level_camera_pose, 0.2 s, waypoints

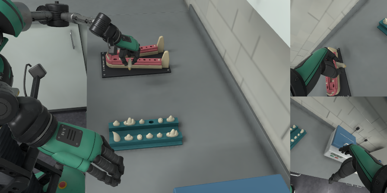R -100 477 275, 0 100 0, 100 0 -4, 96, tips 15 -12 123, 21 106 124, 4 106 125, -13 107 122, -28 104 102. L -44 660 846, -5 99 16, -95 0 -31, 4, tips 15 -33 124, 16 -59 126, 6 -44 67, -10 -41 60, -21 -41 54. Camera 800, 2 71 70, 100 -3 0
R475619319500600500600500496096t500500500i500500500m500500500r500500500l500500500 L489665462495599516405500469004t500500500i500500500m500500500r500500500l500500500

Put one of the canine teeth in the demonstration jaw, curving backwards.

L487665467493599515411500454000t501494498i501506498l501501501
